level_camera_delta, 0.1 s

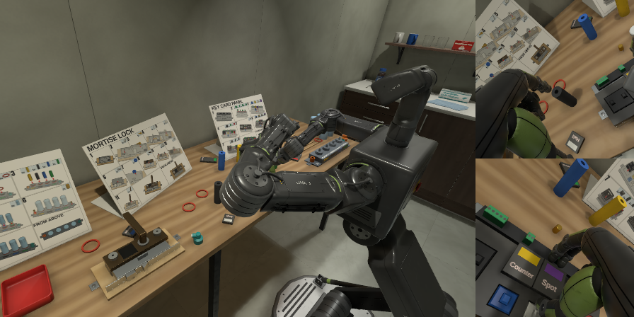R 166 652 964, -2 100 -2, -71 0 70, 49, tips 15 15 124, 24 79 126, 6 79 125, -10 42 58, -22 41 53. L 86 478 776, 0 100 0, 70 0 -72, 72, tips 15 12 123, 15 -106 124, 7 -44 74, -10 -40 66, -21 -39 59. Base. Camera 703, 3 50 87, 100 -7 0

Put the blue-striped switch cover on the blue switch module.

R501493501500500500501t500499500i500500500m500500500r500500502l501498503 L500500500500500500501t500500500i500500499m500500500r500500500l499500500 B500500500
